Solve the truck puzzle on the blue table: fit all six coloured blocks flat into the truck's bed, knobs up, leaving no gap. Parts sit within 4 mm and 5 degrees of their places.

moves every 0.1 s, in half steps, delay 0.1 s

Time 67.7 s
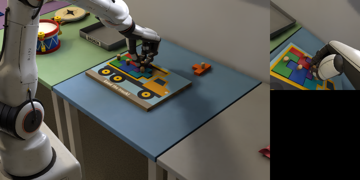C534 R500705605503600500576498565004t521553676i534577678m509580678r486561580l469559572e426590506

R501496498t500499500m501501500
Rt500498500i500502500m500502500
Rt500498500i500502500m500502500
Rt500498500i500503500m500503500
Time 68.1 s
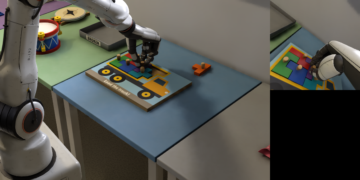C534 R500705605503600500576498565009t522551677i534579678m509583678r486561580l469559572e426590506

R500488497t500493500i500509500m500507500r500499502l500499502
R500468497502500501500i500509500r500500505l501497507
R504456498500502503500r500498506l501498505
R514458498500504503500m500501500r500495507l501498507
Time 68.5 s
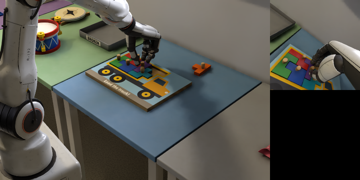C534 R500701605503600501576498565023t521544677i534588678m509589678r486561583l469557577e425589505

R531470497500508503500r500496506l501499506
R554486497502516501500r500498505
R574496497502522501500r500500503
R592500497499526502500r500500503l500500502
